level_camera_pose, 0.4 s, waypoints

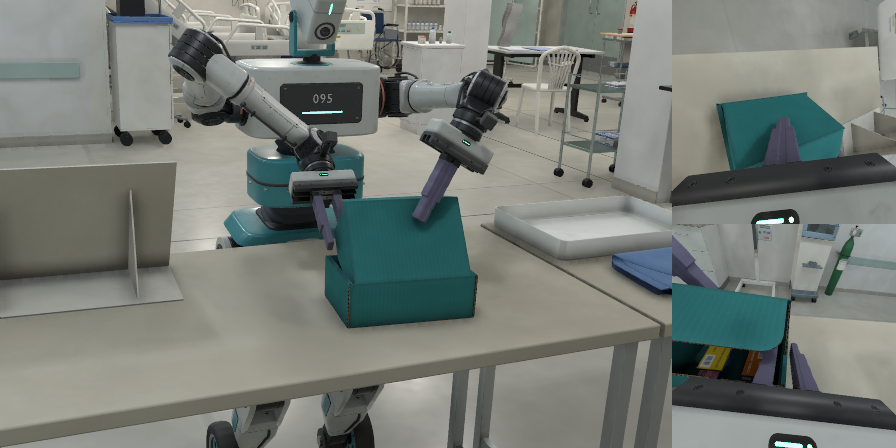R 19 478 1447, 23 53 -82, -97 1 -26, 22. L 170 414 1428, -44 86 -26, -83 -50 -25, 0. Base. Camera 607, 1 29 96, 100 -3 0
R505619612523553418403501474022 L543604607456586474417450475000 B500500500

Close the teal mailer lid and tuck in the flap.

R502612624523553419404502474000 L543605607456586474417450475000 B499500500
